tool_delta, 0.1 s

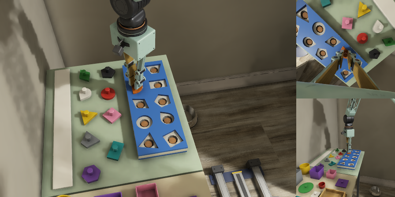R -47 792 704, 0 100 0, -73 0 68, 16. Camera 1644, 0 79 62, 100 0 0

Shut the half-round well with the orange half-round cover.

R501501503500500500496
